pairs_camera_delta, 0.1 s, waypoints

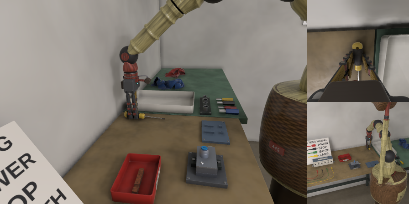R -92 54 937, 5 93 36, 22 -36 91, 30. Camera 412, -4 -93 -36

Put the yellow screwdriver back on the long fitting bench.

position x=+0 y=+0 z=+0 rotation rx=+0.3 ry=+0.0 rz=+0.0 grip=+15
